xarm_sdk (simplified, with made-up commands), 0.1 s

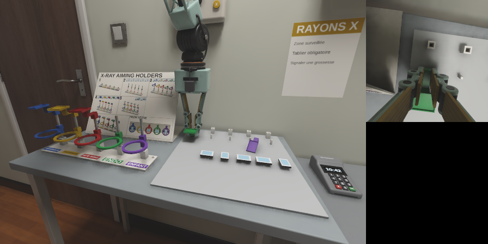R 758 -237 38, 5 1 -100, 4 -100 0, 15. Camera 135 -400 284, 90 30 -31, 31 -95 -1
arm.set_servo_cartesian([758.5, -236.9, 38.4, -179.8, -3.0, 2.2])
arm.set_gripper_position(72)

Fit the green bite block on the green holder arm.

arm.set_servo_cartesian([758.5, -236.9, 47.4, -180.0, -2.3, 2.3])
arm.set_gripper_position(0)
